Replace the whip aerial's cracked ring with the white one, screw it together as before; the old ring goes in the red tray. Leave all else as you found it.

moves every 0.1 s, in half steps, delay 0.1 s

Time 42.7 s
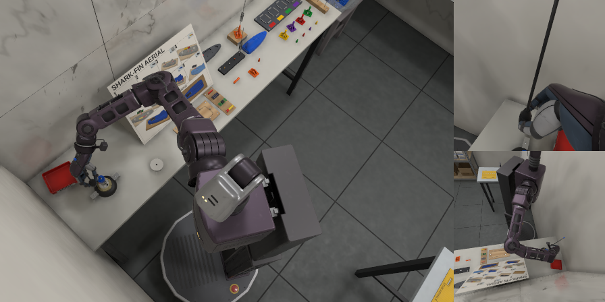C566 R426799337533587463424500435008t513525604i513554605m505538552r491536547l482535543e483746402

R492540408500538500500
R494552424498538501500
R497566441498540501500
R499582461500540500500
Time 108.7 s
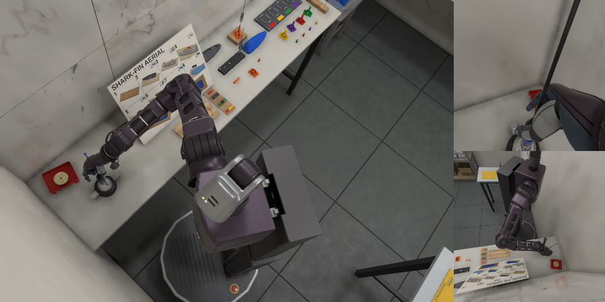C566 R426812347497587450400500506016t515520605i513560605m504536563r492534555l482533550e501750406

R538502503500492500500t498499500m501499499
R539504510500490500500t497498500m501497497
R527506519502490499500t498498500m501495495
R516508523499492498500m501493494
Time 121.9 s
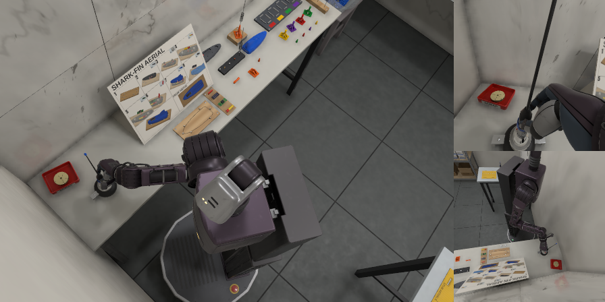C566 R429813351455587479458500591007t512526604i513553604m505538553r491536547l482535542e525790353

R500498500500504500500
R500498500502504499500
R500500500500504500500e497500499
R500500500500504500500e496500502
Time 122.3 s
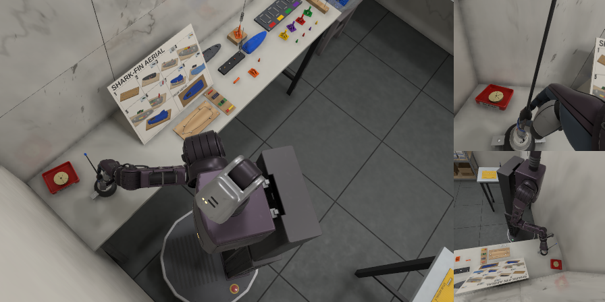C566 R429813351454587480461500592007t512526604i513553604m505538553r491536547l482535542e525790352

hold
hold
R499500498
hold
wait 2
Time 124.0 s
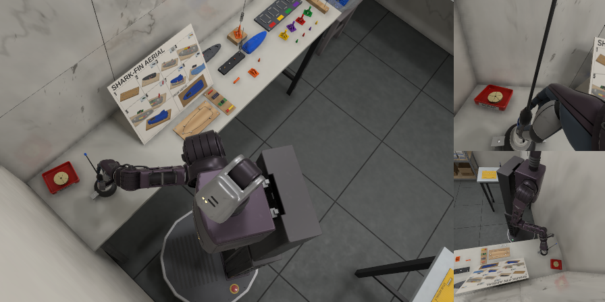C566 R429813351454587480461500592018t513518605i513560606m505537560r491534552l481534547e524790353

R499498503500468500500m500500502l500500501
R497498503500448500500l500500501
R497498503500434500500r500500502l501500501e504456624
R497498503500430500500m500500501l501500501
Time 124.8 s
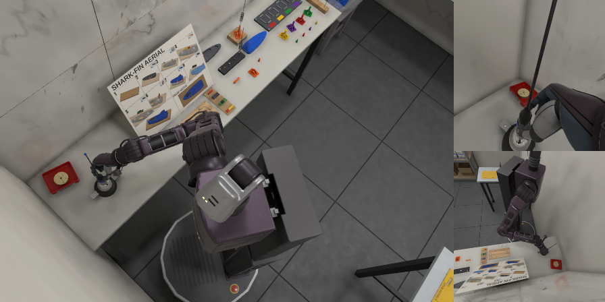C566 R429813352483587454406500534017t513519604i513559606m505537562r491534555l482533549e519769394

R495498498498434501500
R495498498500442500500
R496498495499448498500
R496498500499454498500e408406523
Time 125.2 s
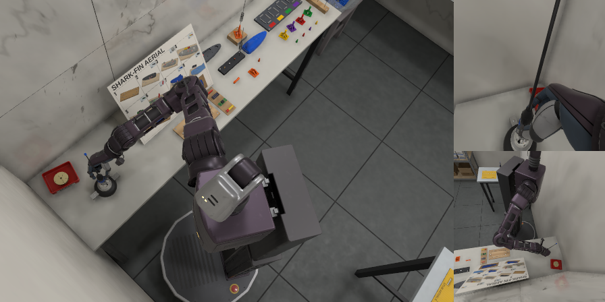C566 R429813350504586450400500493017t513519604i513559606m505537562r491534555l482533549e501747408

R495498509502462499500
R495498504503466501500
R498498496500466500500e501530487
R501498491498468501500
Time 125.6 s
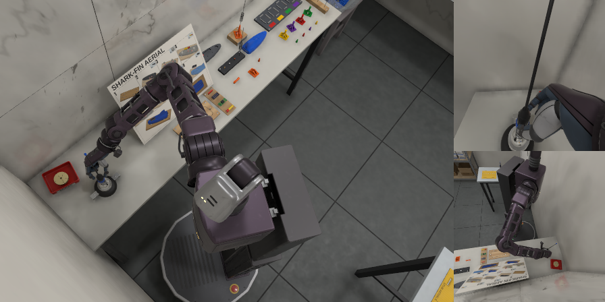C566 R428813352516587453405501468017t513519604i513559606m505537562r491534555l482533549e493742408

R502498495498472501500t500501500i500498500
R498498496498480501500t500505500i500494500
R498498496500490500500
R501500497t500505500i500494500
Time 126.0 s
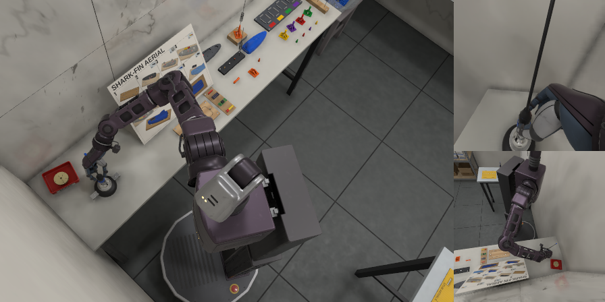C566 R428813352523586455411500455011t513522605i513555606m505537562r491534555l482533549e493747406

Rt500499500i501494500
Rt500501499i500497499
Rt502519494i504480492m500500499r500500499l501500499
Rt504535484i507466481m500500497r500500497l501500498
Rt506542476i508460472
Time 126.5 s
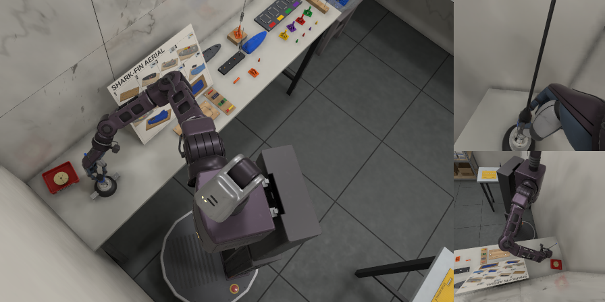C566 R428813352523587455411500455008t513524604i515552606m505537562r491534555l482533549e493747406

Rm500500497l500500498
Ri509460471m500500497r500500498l500500498
Rr500500498
Rm500500497r500500498l500500498
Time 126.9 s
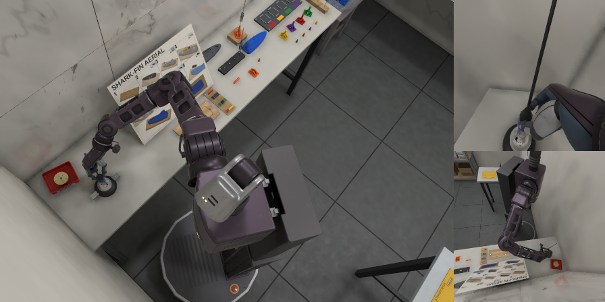C566 R429813352523587455411500455006t512526604i513552605m505537558r491534552l482533546e493747406

hold
Rm500500498r500500498l500501498
R499498498500506500500m500500498r500501498
R499500498500512500500
R500500500502524499500
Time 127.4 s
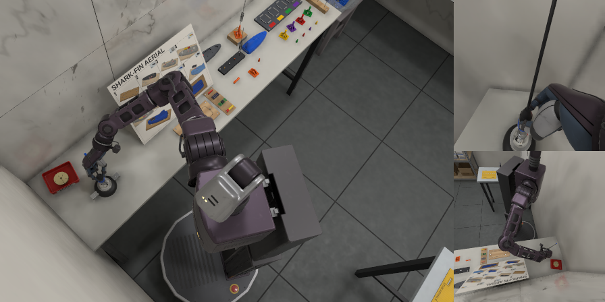C566 R429813352521587455410500457006t512526604i513552605m505537554r492534549l482534544e494746406

R501500502502532499500m500501499r500501498l500501499
R501500502502536499500
R502500499500536500500e505478511
R503500497498536501500
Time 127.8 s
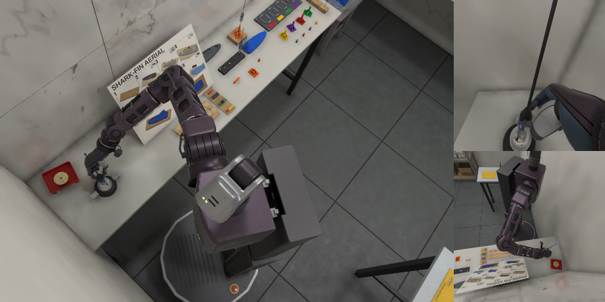C566 R429813352512587452403501477007t512526604i513553605m505538553r492535547l482535543e494740409

R503500497498536501500
R501500497500538500500
R502500499501538502500
R501500502501530502500
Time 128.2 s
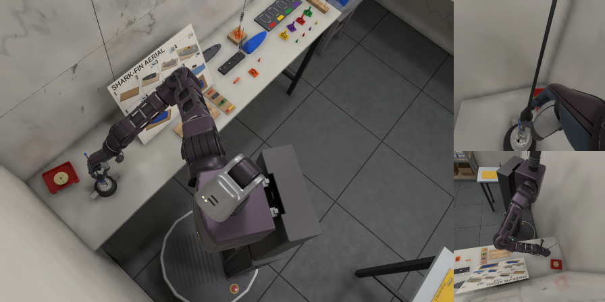C566 R429813351500586450400500501007t510526603i513553605m505538553r492535547l482535543e505751407

R500500500500520500500
R498500501502516499500t511538477r500501500
R498500501502514499500
R500500500501512502500
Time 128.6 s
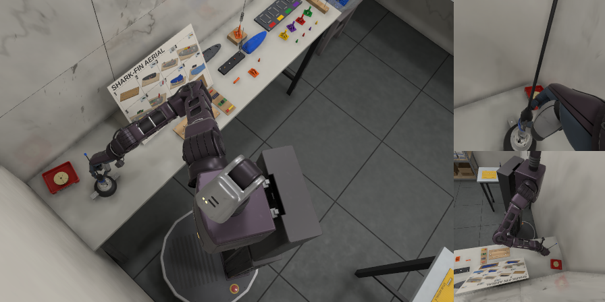C566 R429813352492587451401500516007t511526603i513553605m505538553r492536547l482535543e511758403

R500500500501512502500
R500500500500512500500
R500500500500512500500
R500500500500512500500
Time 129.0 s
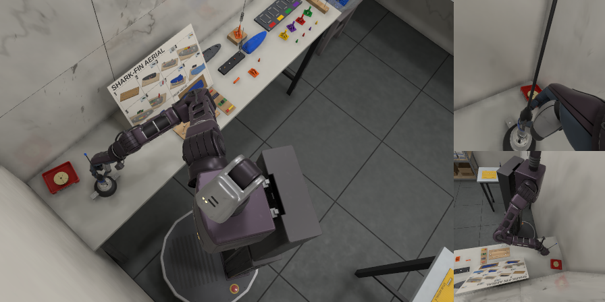C566 R429813352488586451403500524007t511526603i513553605m505538553r492536547l482535543e515762400

R500500500502512499500
R499500498500496500500
hold
hold
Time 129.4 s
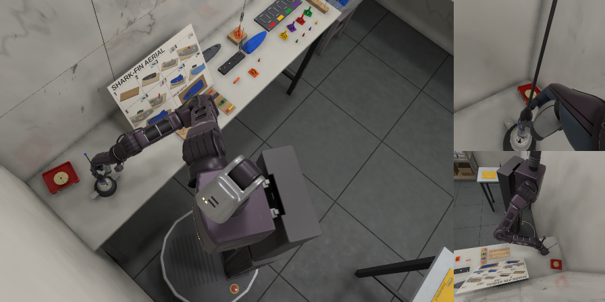C566 R429813352487586452404500526007t511526603i513553605m505538553r492536547l482535543e515763400

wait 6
Rt507526489i505472487
Rt501505499i500495499
Rt500498500i500502500
Rt500497500i500504500
Rt500492500i500508500m500500501r500499501l500499501
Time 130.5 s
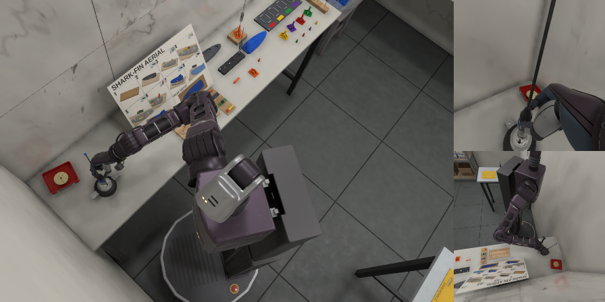C566 R429813352487586451403500526010t511524604i513555606m505538553r492536547l482535543e515762400

Rt501487500i500513499m500499505r500500503l500500502
Rt502490501i500508500m500498506r500498505l500499503
Rt501495501m500499506r500499503l501498505
Rm500500505r500498503
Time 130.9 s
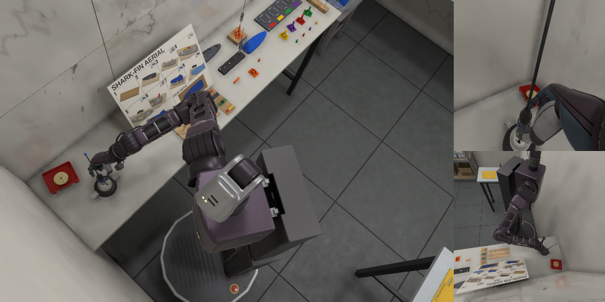C566 R429813352487586451403500526026t512512604i513566605m505536558r492535551l481535545e515763400

Rt500501500r500499503l500500502
Rl500500501
Rl500500501
Rr500500501
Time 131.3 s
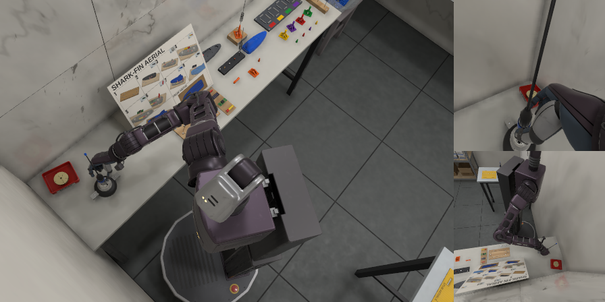C566 R429813352487586451403500525026t512513605i513566606m505537562r492533555l482533549e515763400

R499498498r500500501l500500501
R502498504t500495500i499505500
R505496517
R513494536502502499500i500504500
R528490557502508499500
R542486569504516498500
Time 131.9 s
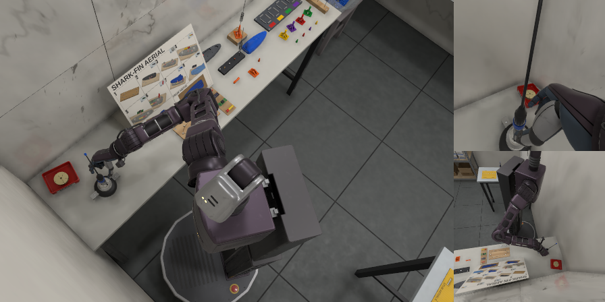C566 R431812357487587452404500526032t512509605i513570606m505537562r492533555l482533550e519758403

R555486570506524498500
R557488558507526497500
R546492543507522497500
R529494527506514498500
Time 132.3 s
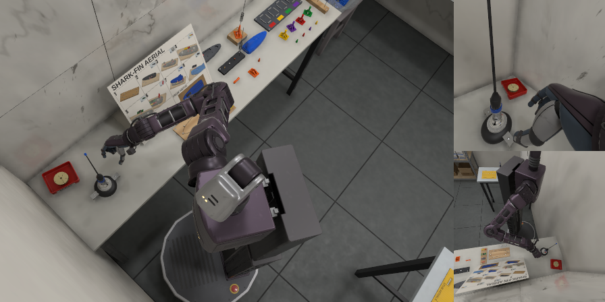C566 R441810370481589457409501541033t512508605i513571606m505537562r492533555l482533550e533754403

R511498511502506499500
hold
hold
hold
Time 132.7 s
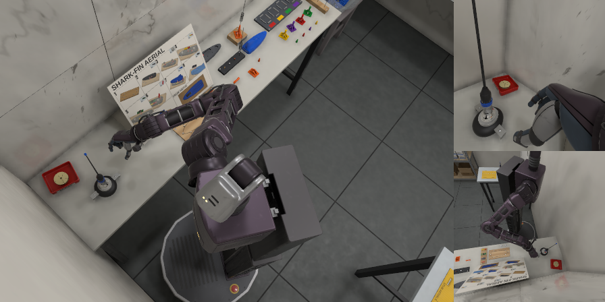C566 R444809373480589459411500545033t512508605i513571606m505537562r492533555l482533550e535754402

hold
hold
hold
R497500497
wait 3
